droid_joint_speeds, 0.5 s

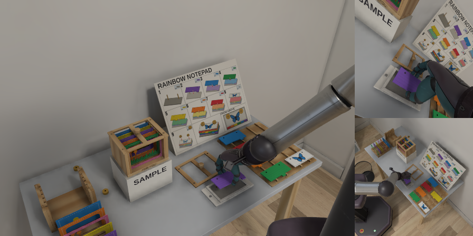R joints 13 65 44 114 33 -29 -77, 468 234 58, 1 -1 -100, 77 63 0, 47, tips 15 15 124, 23 77 125, 6 77 125, -10 41 61, -21 40 55. Torso joints 735. Base. Camera -268 314 811, 81 10 -57, 12 -99 -1

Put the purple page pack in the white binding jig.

[0.01, 0.02, 0.00, 0.00, -0.03, -0.01, 0.01, 0.66, 0.000, 0.000, 0.000, 0.000, 0.000, 0.000, 0.000, 0.000, 0.000, 0.000, 0.000, 0.000, 0.000, 0.000, 0.000, 0.000, 0.000, 0.000, 0.000]
